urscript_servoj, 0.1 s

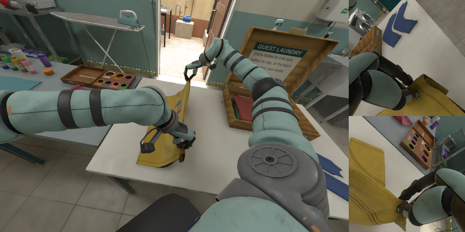R joints 59 80 -36 64 -94 84 110, 580 -479 961, 0 0 -100, 77 64 0, 0, tips 13 39 102, 19 49 105, 1 44 103. L joints 109 15 -77 99 122 -56 -3, 273 -201 959, -1 -1 -100, 49 87 -2, 0, tips 15 -36 103, 18 -48 106, 2 -43 103. Torso joints 196. Base. Head -34 40. Camera 159 -51 1312, 50 -43 -75, -56 -83 10
servoj([1.0361, 1.3923, -0.6295, 1.1127, -1.6470, 1.4668, 1.9157]) # right
rq_move(255) # right
set_thumb([0.013, 0.039, 0.102]) # right
set_index([0.019, 0.049, 0.105]) # right
set_middle([0.001, 0.044, 0.103]) # right
servoj([1.8995, 0.2599, -1.3491, 1.7271, 2.1257, -0.9724, -0.0548]) # left
rq_move(255) # left
set_thumb([0.015, -0.036, 0.103]) # left
set_index([0.018, -0.048, 0.106]) # left
set_middle([0.002, -0.043, 0.103]) # left
set_torso([0.196])
set_base([0.000, 0.000, 0.0000])
set_head([-0.6007, 0.7000])

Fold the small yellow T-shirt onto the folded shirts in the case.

servoj([0.9629, 1.4112, -0.6070, 1.1201, -1.6060, 1.4356, 1.8826]) # right
set_thumb([0.018, 0.070, 0.080]) # right
set_index([0.015, 0.022, 0.090]) # right
set_middle([0.004, 0.035, 0.097]) # right
servoj([1.8801, 0.2111, -1.3737, 1.7157, 2.0621, -0.9226, -0.0371]) # left
set_thumb([0.019, -0.071, 0.079]) # left
set_index([0.016, -0.019, 0.089]) # left
set_middle([0.004, -0.033, 0.097]) # left
